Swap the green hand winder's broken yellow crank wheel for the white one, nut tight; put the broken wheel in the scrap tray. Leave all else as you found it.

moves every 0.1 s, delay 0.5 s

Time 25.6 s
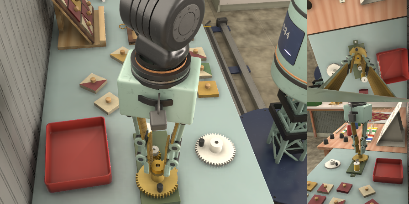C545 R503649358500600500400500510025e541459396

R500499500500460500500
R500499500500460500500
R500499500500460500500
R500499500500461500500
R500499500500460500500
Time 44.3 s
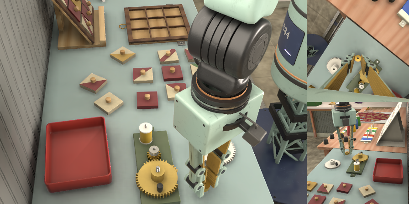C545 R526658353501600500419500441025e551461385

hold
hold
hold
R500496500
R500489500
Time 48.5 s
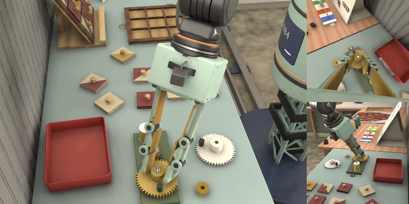C545 R504654360476586456413500549031e531464403

hold
hold
hold
hold
hold
R500496500
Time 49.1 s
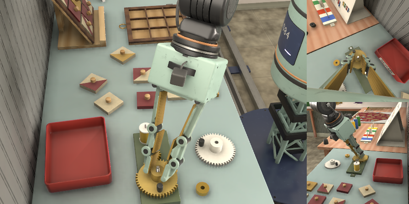C545 R504654360476586456413500549026e531464403

R500490500
R500483500
R500478500
R500474500
R499472500
R495473502500501500500
R488477505500503500500
R475486509500506500500
R463495513500509500500
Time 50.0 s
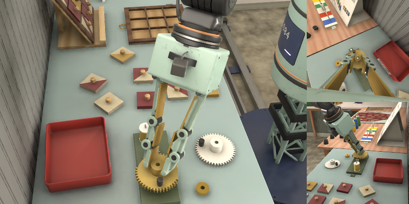C545 R504648360476586456413500549026e535457406

R455500517500511500500
R450500519500512501500
R448499520500512502500
R450500519501512502500
R456504516501511502500
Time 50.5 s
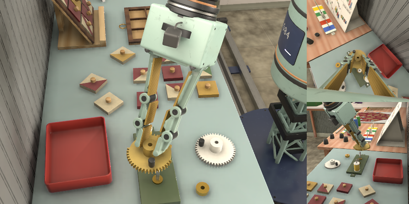C545 R500635362474586457414500552026e542447415

R462511513501509502500
R475523509500506502500
R488533505500504502500
R495536501
R499532500
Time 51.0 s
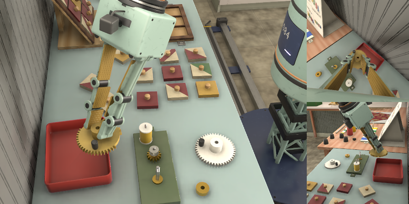C545 R472635373467587463428502569026e532450423

R501523500
R501516500
R501511500
R500507500500500500517
R500504500
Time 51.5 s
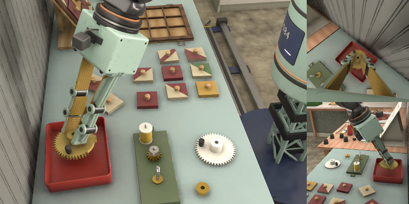C545 R460648377462586467435501576026e520462421

hold
hold
hold
hold
R501495500
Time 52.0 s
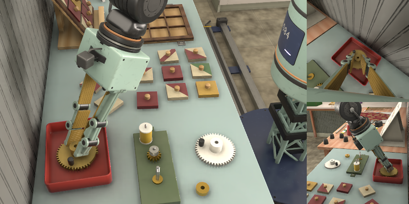C545 R460657377461586467435500576026e515469418

R500488500
R500477500
R501469500
R507466500500502499500
R514470500500505500500
R526482500500508500500
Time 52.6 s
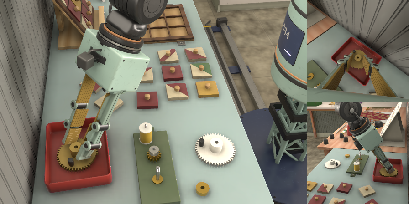C545 R460657377462586467435500576044e515468418

R537493500500511500500
R544499501501514500500
R551500502501516500500
R555501502501516500500
R555502502501516499500
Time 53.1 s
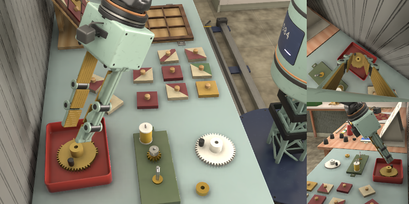C545 R463641377460586468438500578044e526455422

R556501502501516499500
R555501503501516499500
R555502502501515499500
R555502502501515499500
R553501502502514499500
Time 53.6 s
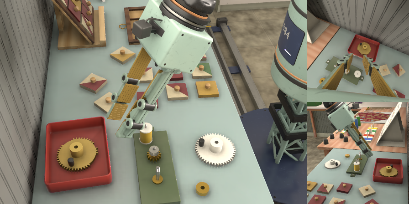C545 R488639378453586479460501591044e543450409

R549502502502512499500
R541507501501510498500
R533513501501508498500
R520519501501505498500
R509521500
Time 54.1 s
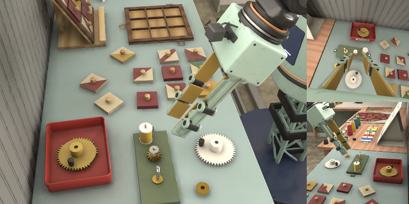C545 R518639379449586493488501599044e565449391

R501518500500501499500
R501512500
R501505500
hold
R500500500
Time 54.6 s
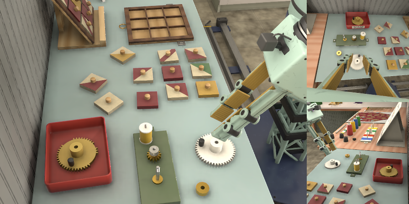C545 R538644380449586502505500600044e581453377

hold
hold
R500502500
R499506500
R499511501
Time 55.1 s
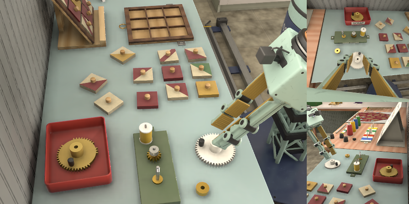C545 R538649380449586503506500600044e579458372

R499514501
R500515500
R500513500
R500509500
R500506500
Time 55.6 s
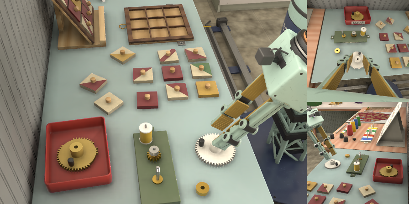C545 R538651380449586503506500600044e578460371

R500503500
hold
hold
R500500500500500500476
hold
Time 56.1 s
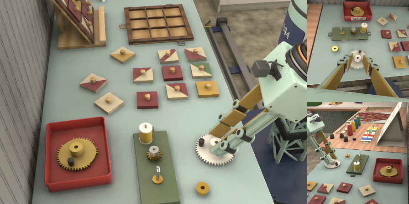C545 R538657380449586503506500600044e575467365

hold
hold
hold
hold
hold
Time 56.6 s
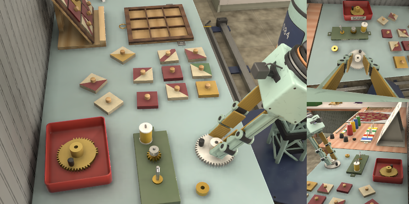C545 R538658380449586503506500600044e575468365

R500500500500500500493
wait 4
R500495500
R500488500
R500477500
R499468500
R497463498500499499500
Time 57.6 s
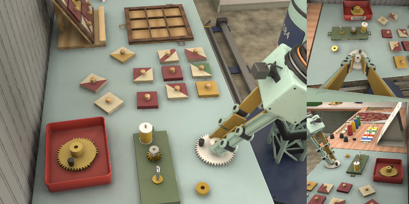C545 R538658380449586503506500600026e575468365

R492465495500497500500
R481476488501492500500
R470488481500487501500
R462497477500484501500
R461499476499482501500
